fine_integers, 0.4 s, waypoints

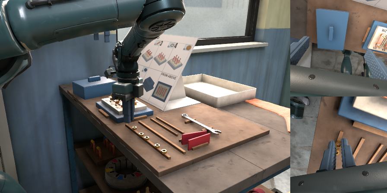R 417 -75 51, 0 0 -100, 85 52 0, 12. L 498 321 266, 0 0 -100, 0 -100 0, 110. Base. Camera 79 -711 355, 50 81 -31, 85 -53 0
41688,-7508,5121,15378,27370,-22,1196,49844,32056,26561,31414,9,1,11000,0,0,0

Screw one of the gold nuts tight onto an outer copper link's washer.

42087,-5406,9964,11634,29159,-116,866,49841,32057,26564,31414,8,2,11000,-9,-19,0
